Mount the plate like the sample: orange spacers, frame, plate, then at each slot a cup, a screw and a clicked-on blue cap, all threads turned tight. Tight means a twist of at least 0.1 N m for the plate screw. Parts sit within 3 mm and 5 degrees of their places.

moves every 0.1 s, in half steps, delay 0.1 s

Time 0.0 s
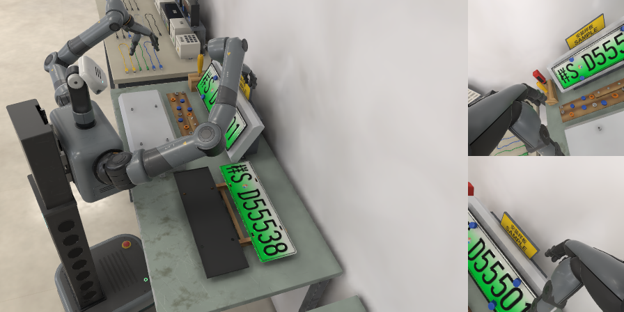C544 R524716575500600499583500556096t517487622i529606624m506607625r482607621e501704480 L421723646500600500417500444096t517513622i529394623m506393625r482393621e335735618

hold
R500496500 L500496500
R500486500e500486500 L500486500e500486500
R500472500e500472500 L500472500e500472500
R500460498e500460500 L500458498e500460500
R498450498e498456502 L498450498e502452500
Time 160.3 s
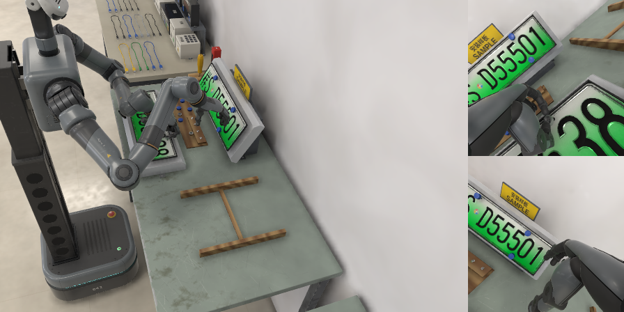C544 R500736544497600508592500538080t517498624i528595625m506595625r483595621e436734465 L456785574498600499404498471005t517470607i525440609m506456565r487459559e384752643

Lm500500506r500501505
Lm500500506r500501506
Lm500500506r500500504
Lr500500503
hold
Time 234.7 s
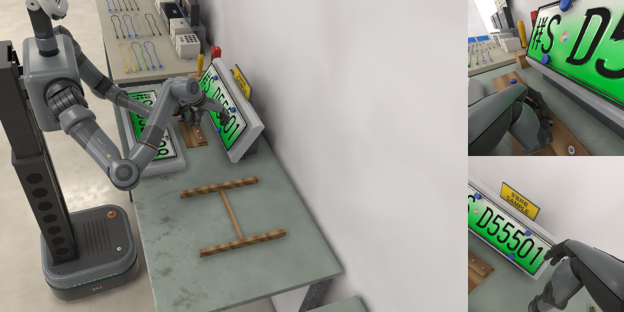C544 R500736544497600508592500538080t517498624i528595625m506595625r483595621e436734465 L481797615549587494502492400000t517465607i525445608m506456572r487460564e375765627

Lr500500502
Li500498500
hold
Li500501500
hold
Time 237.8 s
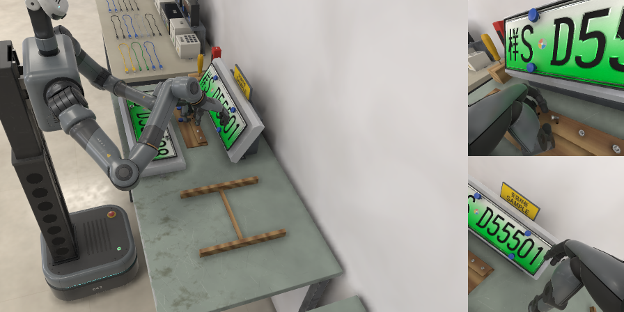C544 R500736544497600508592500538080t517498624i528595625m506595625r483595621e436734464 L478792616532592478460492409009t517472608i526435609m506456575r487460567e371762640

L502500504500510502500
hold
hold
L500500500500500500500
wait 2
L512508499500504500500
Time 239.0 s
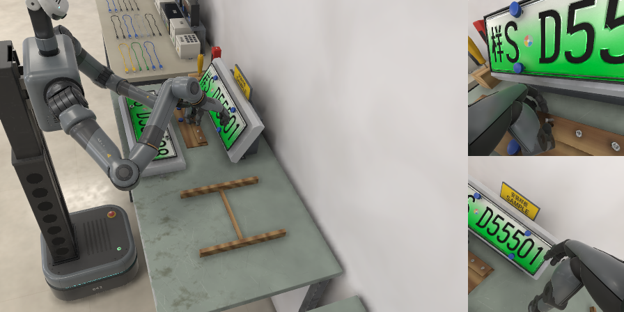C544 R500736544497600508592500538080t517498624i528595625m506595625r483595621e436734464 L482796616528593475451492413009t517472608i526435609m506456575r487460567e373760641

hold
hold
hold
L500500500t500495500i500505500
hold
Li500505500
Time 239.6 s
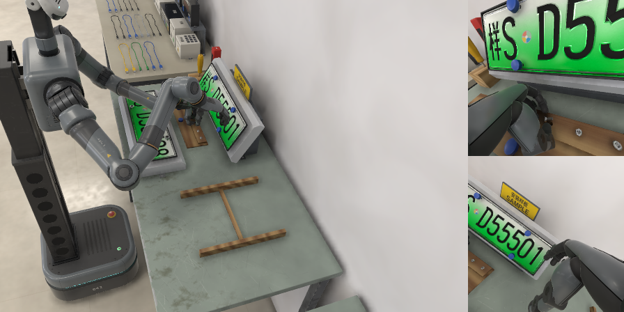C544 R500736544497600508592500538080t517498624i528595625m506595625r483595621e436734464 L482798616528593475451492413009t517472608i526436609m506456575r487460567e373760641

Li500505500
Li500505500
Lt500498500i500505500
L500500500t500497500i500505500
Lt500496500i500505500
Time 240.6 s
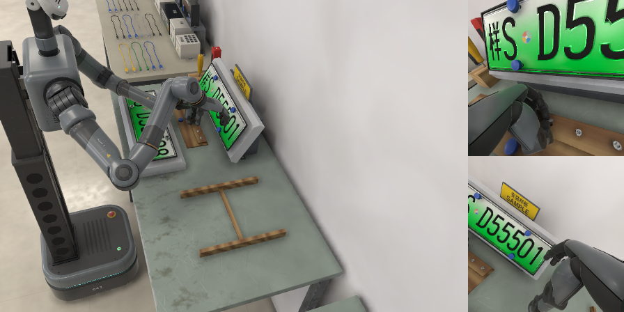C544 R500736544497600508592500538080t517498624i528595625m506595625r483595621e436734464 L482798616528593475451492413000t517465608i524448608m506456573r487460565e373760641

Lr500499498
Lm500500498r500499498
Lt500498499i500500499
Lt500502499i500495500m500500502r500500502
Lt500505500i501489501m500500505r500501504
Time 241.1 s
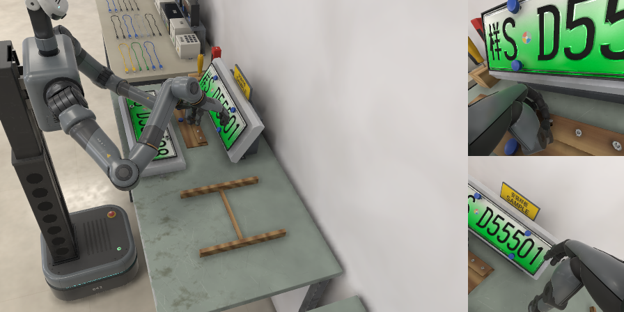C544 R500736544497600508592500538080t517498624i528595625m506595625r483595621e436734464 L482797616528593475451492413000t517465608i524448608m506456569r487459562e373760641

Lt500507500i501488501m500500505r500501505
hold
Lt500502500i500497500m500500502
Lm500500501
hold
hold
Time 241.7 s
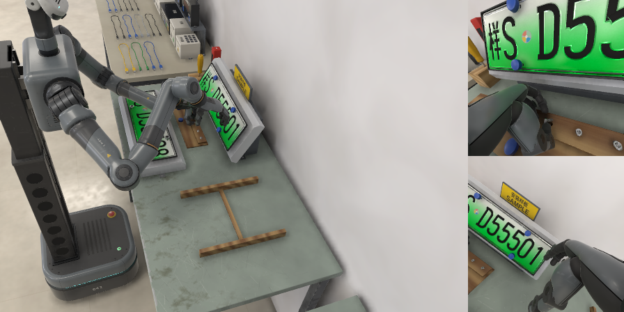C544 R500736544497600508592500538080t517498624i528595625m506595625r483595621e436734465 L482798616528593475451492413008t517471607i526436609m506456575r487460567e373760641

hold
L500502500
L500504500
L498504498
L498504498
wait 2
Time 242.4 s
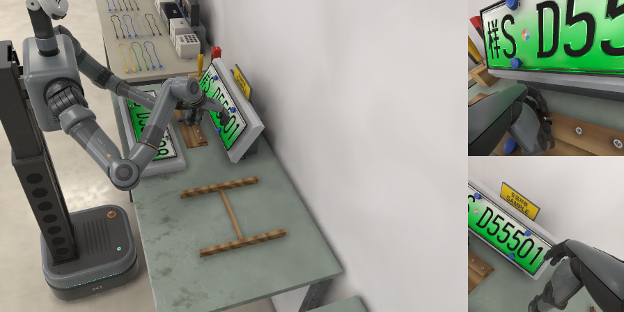C544 R500736544497600508592500538080t517498624i528595625m506595625r483595621e436734464 L482799616528593475451492413008t517471607i526436609m506456575r487460567e372761640

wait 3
L500502502
hold
L498504502
hold
hold
Lt500501501
hold
hold
Lt499501501
hold
Li500500501
hold
hold
L500502500
L500500500t499498501i500503500
Lt499496500i499505500
Lt500496500i500506500
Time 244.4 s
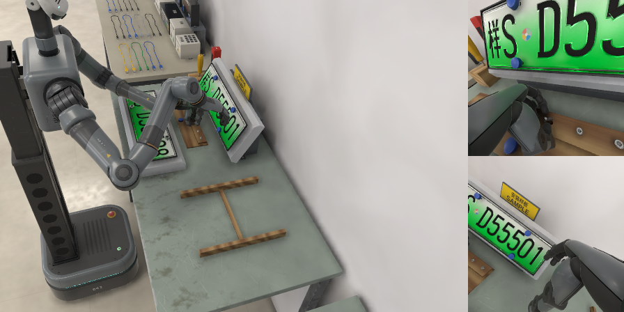C544 R500736544497600508592500538080t517498624i528595625m506595625r483595621e436734465 L482799616528593475451492413008t518471608i525437609m506456575r487460567e372761640

Li500505500
Lt500498500i499505500
Lt500498500i500506500
Lt499500500i500501499
Lt500499499i500502498m500500499r500500499
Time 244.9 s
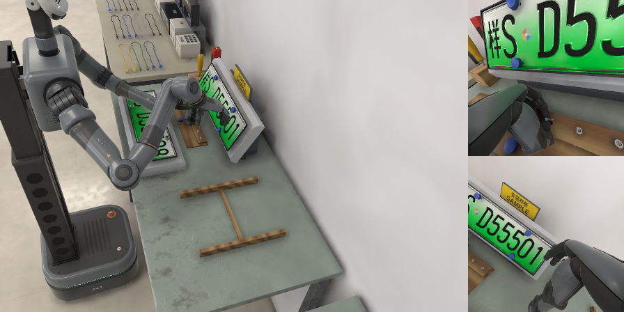C544 R500736544497600508592500538080t517498624i528595625m506595625r483595621e436734465 L482799616528593475451492413000t517467608i525445610m506456575r487460567e372761640

Lt501497498i500503497m500500497r500500497
hold
Lt501496499i500504499m500500497r500500497
Lt500498500i500502500m500500497r500500497
Lm500500497
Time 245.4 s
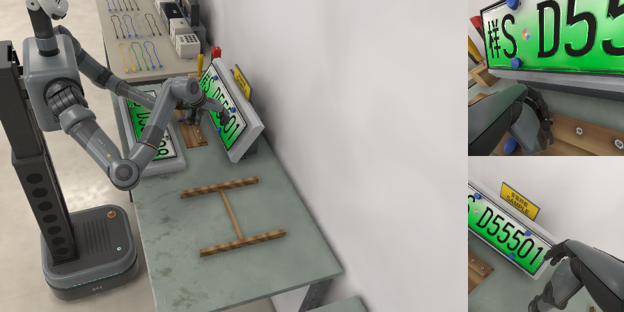C544 R500736544497600508592500538080t517498624i528595625m506595625r483595621e436734464 L482799616528593475451492413000t518467607i525446608m506456572r487460564e372761640

L500500500m500500497r500499498
L500494500
L500488500
L500484500e506494508
L500484500
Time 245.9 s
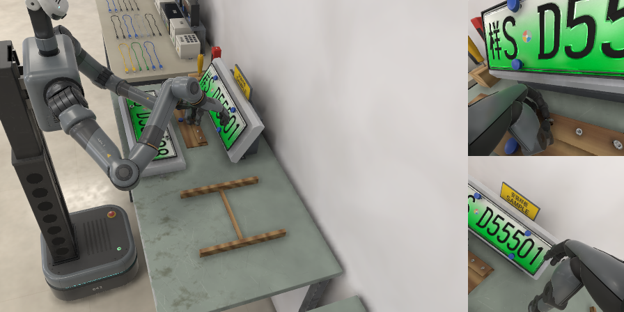C544 R500736544497600508592500538080t517498624i528595625m506595625r483595621e436734464 L482797616528593475451492413000t517467607i525446609m506456568r487459561e372760641

L500490500
hold
hold
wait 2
L490484497
L480468493
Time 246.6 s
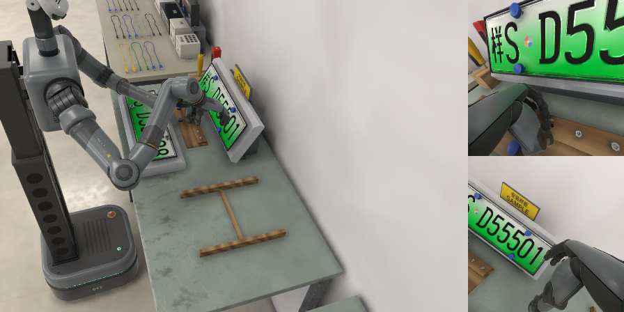C544 R500736544497600508592500538080t517498624i528595625m506595625r483595621e436734465 L482795616528593475451492413000t517467607i525446609m506456568r487459561e373760642

L473456490
L471446490
L469432486504504500500
L467426480512510501500e507488514
L474448472520518501500t501497499i500504498
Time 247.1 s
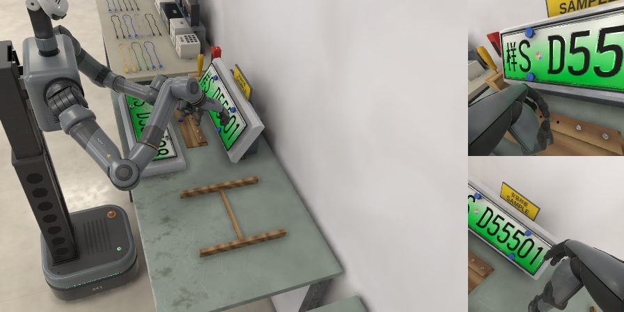C544 R500736544497600508592500538080t517498624i528595625m506595625r483595621e436734465 L475782614528593476450493414000t517467607i525446609m506456568r487459561e371760643

L484478469526522502500
L488496469528524502500
L490498469528526502500
L490500469530526502500
L488502469530526500500
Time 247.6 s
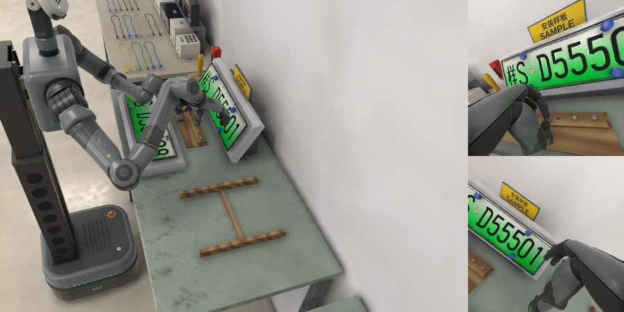C544 R500736544497600508592500538080t517498624i528595625m506595625r483595621e436734465 L470775606524597493434511426000t517466607i525446609m506456568r487459561e374757646

L488502469528526500500m500500501
L488500469528526502500
L488502469528526502500e519482509
L488502469528526502500
L488502471528524500500
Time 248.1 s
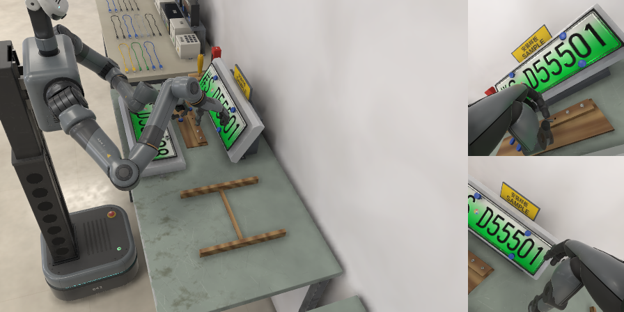C544 R500736544497600508592500538080t517498624i528595625m506595625r483595621e436734465 L467775598524596514418528450000t517466607i525446609m506456569r487459561e378753648

L488502469528524500500
L488502469528526502500
L488502471528526502500
L488502471528526500500
L488502471528526500500
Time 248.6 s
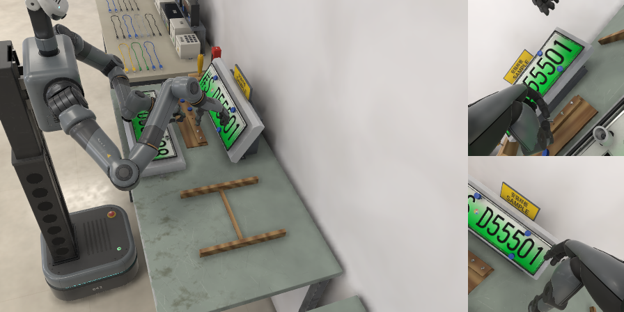C544 R500736544497600508592500538080t517498624i528595625m506595625r483595621e436734465 L464776591529590533410537479000t517466607i525446609m506456569r487459561e383749649

L486502471528524502500e522482499
L486502471528524502500
L488502471528526502500
L488504471528526502500
L486502471528526500500
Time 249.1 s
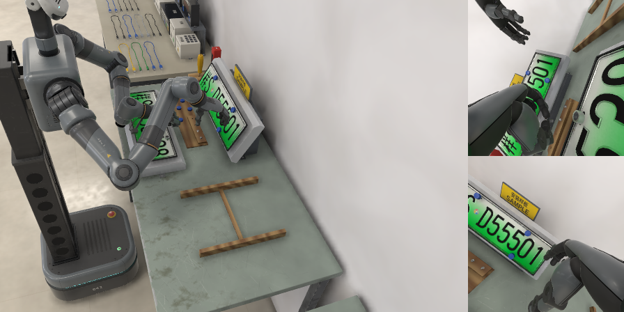C544 R500736544497600508592500538080t517498624i528595625m506595625r483595621e436734464 L461776584538580547408538508000t517466607i525446609m506456569r487459561e388745648

L486502471528526500500
L486504471528526502500
L488504473528524502500e524480493
L487502475526522500500
L489502479522520499500
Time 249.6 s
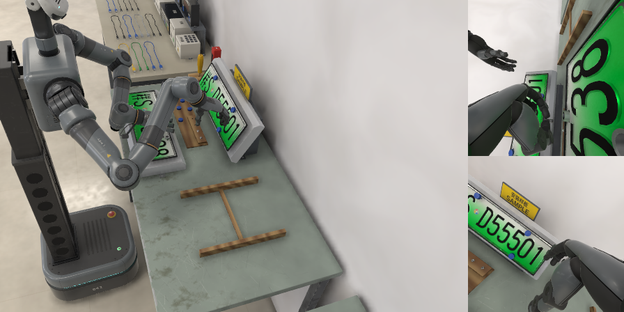C544 R500736544497600508592500538080t517498624i528595625m506595625r483595621e436734465 L458776576551565557415530542000t517466607i525446609m506456569r487459561e393741647

L493502486514514501500
L494500492508508500500
L496500496504504500500
hold
hold
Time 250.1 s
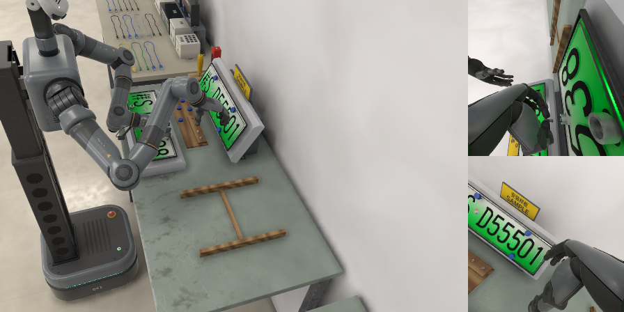C544 R500736544497600508592500538080t517498624i528595625m506595625r483595621e436734465 L456776573558557558420524555000t517466607i525446609m506456569r487459561e396739646

hold
hold
L502508500496500498500
L504516500494500494500
L504520502494500492500
L502518500494500492500
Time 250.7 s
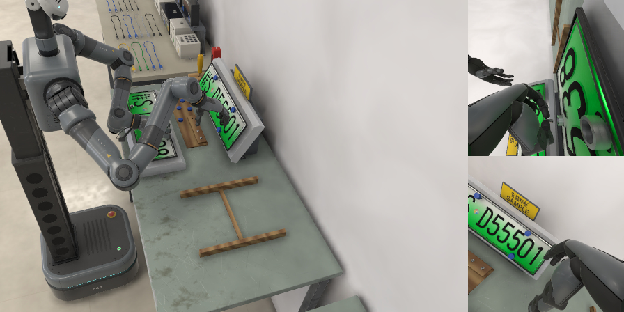C544 R500736544497600508592500538080t517498624i528595625m506595625r483595621e436734465 L457778573559557557421527555000t517466607i525446609m506456569r487459561e395740646

L500514500
L500510500
L500506500
L500504500
hold
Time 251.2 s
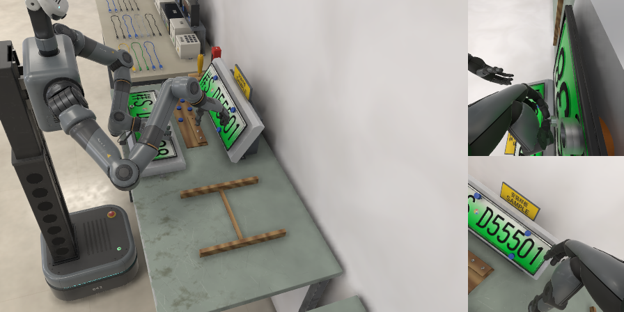C544 R500736544497600508592500538080t517498624i528595625m506595625r483595621e436734465 L457781573561556556422531554000t517466607i525446609m506456569r487459561e394741645

hold
hold
L500500500
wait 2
L500502500
L498504502
L498504502
L500506502
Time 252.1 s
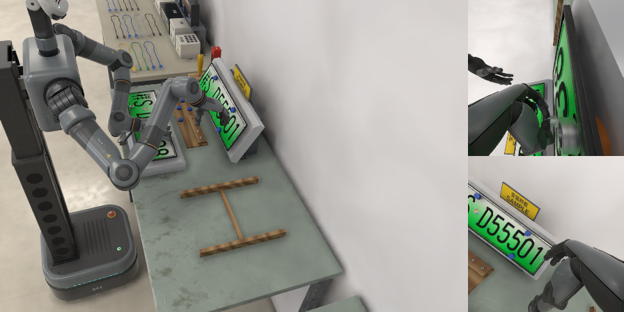C544 R500736544497600508592500538080t517498624i528595625m506595625r483595621e436734465 L457782573561556556422531554000t517466607i525446609m506456569r487459561e394741645

L500506500
Lm500500499
Li500504498
Li500505497m500500498r500499499
Lt501497499m500500498r500499498
hold
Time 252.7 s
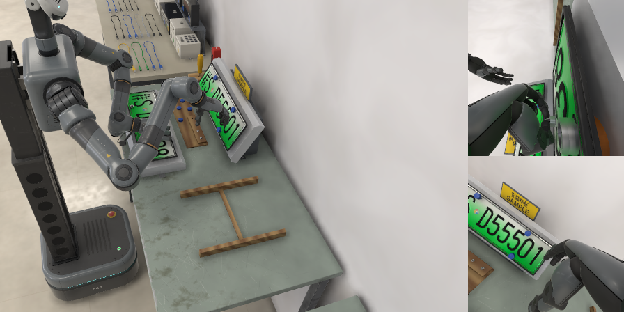C544 R500736544497600508592500538080t517498624i528595625m506595625r483595621e436734465 L457782573561556556422531554000t517466607i525446609m506456567r487458560e394741645

Lm500500498r500500498
hold
Li500504498
Lt500499500i500501499m500500501r500500501
Lt500501500i500499500
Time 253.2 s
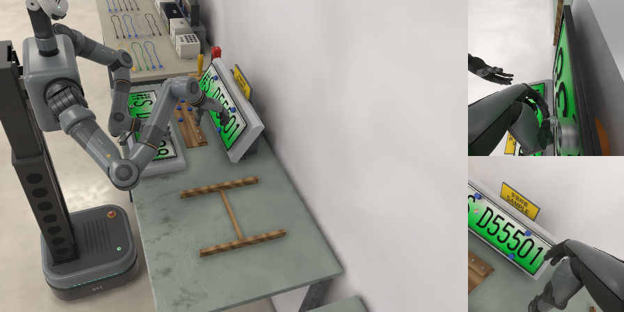C544 R500736544497600508592500538080t517498624i528595625m506595625r483595621e436734465 L457782573561556556422531554000t517466607i525446609m506456565r487458558e394741645

Lt500502500i500499500
Lt500502500i500498500
Lt500503500i500497500
Lt500506501i501492501m500500501r500500501
Li501491501m500500505r500501504
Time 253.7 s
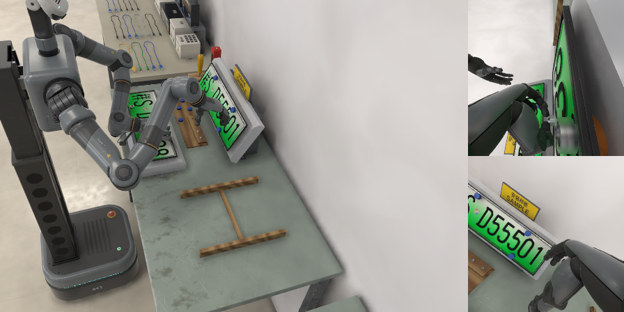C544 R500736544497600508592500538080t517498624i528595625m506595625r483595621e436734465 L457782573561556556422531554002t517469607i525443608m506456566r487458559e394742645

Lt501505501m500500506r500501505
Lt502504501i500498500m500500506r500501505
Li500501500m500500504r500501504
Lt502501501
Lt500497500
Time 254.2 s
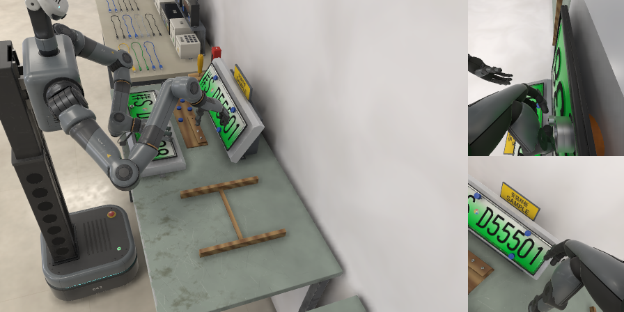C544 R500736544497600508592500538080t517498624i528595625m506595625r483595621e436734465 L457782573561556556422531554012t518475608i525436609m506456574r487460566e394742645

Lt499495500
hold
L500496500
L500484500e506490502
L500468502t500499499e508486504
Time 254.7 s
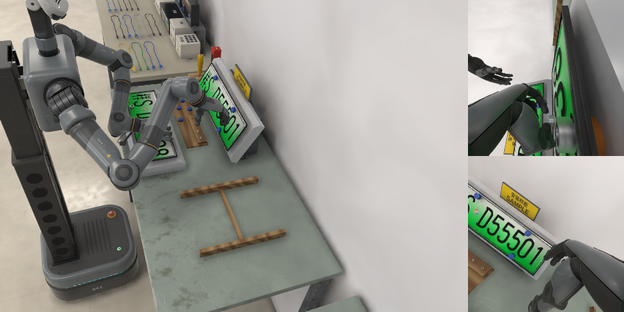C544 R500736544497600508592500538080t517498624i528595625m506595625r483595621e436734465 L457782573561556556422531554007t517471608i525437609m506456574r487460566e394742645

L500456502e508486506
L502454502498500502500e506484508
L510460509495508510500
L517470515495516516500
L521484521493522522500
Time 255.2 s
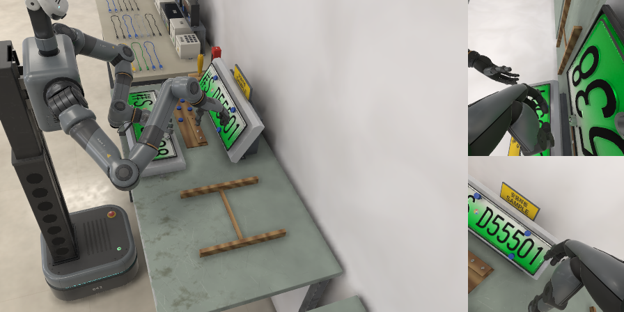C544 R500736544497600508592500538080t517498624i528595625m506595625r483595621e436734464 L459771574560561552423528557006t517470607i525437609m506456574r487460566e395736649

L525494524490526525500
L527496526488526527500
L527496524488526525500
L527498524490526525500
L527498524490526527500
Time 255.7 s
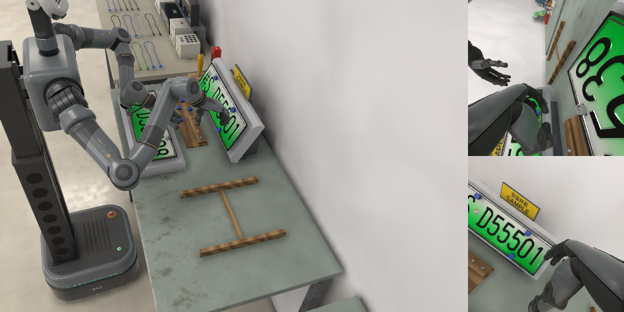C544 R500736544497600508592500538080t517498624i528595625m506595625r483595621e436734464 L465770579555576535431518570006t517470607i525437609m506456574r487460566e390723663

L529498526490526527500
L529498526488526527500
L529498524488526527500e512414507
L527500524490526525500
L525500522491522521500
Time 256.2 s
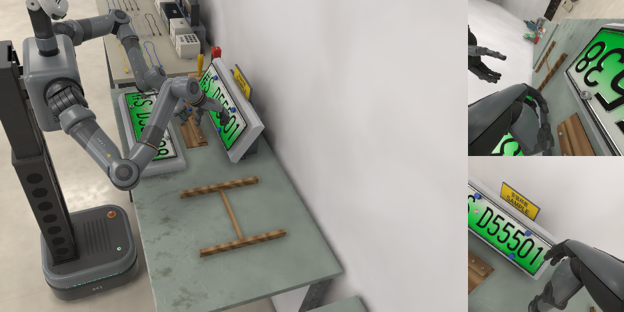C544 R500736544497600508592500538080t517498624i528595625m506595625r483595621e436734465 L472770584540590515447509585006t517470607i525437609m506456574r487460566e390705668

L521502515491518519500
L517506513493516520500e544384442
L519510519497510514500e544392431
L521512517498504508500e534434442
L516516507498504506500e517500481
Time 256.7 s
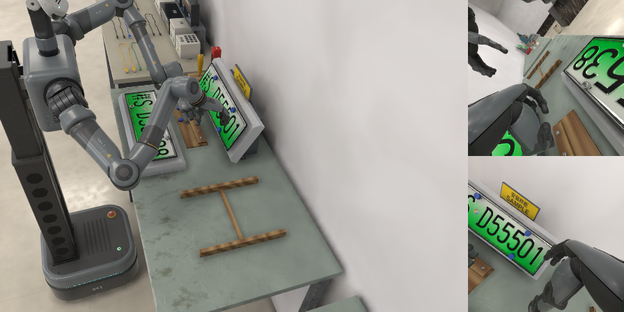C544 R500736544497600508592500538080t517498624i528595625m506595625r483595621e436734465 L477771588526596503461508592006t517470607i525437609m506456574r487460566e399678657

L512520505498504506500e503552516
L511522511500504506500e496568526
L511520511500506506500e499560516
L514518507498506506500
L516524505498506504500
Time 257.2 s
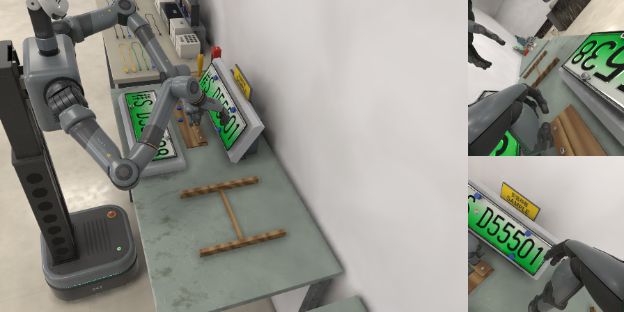C544 R500736544497600508592500538080t517498624i528595625m506595625r483595621e436734464 L481777591520598500466507594006t517470607i525437609m506456574r487460566e401687658

L522546507498504504500
L525560510
L519552509
L512532505
L504514500
